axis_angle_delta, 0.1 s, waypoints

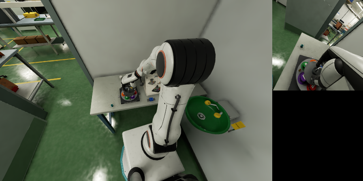R 507 58 71, -2 1 -100, 44 90 0, 24, tips 22 35 177, 21 98 178, 9 62 94, -14 59 84, -31 57 76. Base. Head -16 52. Camera 13 135 717, 58 -17 -79, -28 -96 0

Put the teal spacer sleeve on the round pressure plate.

position: 0.0 0.0 0.0; gripper: 2.2; thumb: 0.0 0.2 0.0; index: 0.0 0.0 0.0; middle: 0.0 0.0 0.7; ring: 0.0 -0.1 0.6; little: 0.1 -0.1 0.5
base: 0.0 -0.1 0.1
head: 0.2 0.0
